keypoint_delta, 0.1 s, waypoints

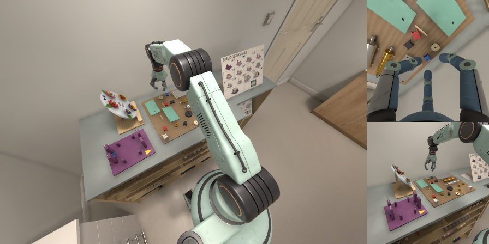R -146 544 666, -2 99 14, -64 -12 76, 38, tips 0 -23 146, 31 18 147, -20 11 147. Base. Camera 691, 0 82 57, 100 0 0

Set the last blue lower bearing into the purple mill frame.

R532556559495500509506498505t500500500i499499501m500500500 B500500500
